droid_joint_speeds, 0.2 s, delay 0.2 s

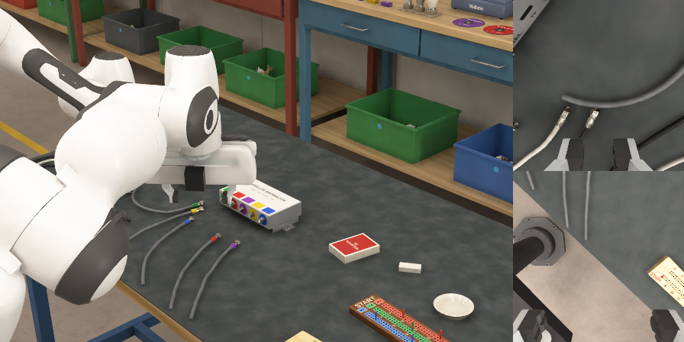R joints 127 -34 -87 108 -34 70 -188, 586 -97 269, 5 10 -99, 84 -54 -1, 80. L joints -17 18 6 118 -1 39 -41, 659 469 85, 10 0 -100, -52 -86 -5, 22. Camera 48 -1336 968, 42 80 -44, 88 -48 -3

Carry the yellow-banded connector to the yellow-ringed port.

[0.00, 0.00, 0.00, 0.00, 0.00, 0.00, 0.00, 0.00, -0.35, -0.11, 0.04, 0.11, 0.08, 0.16, -1.35, 0.70]
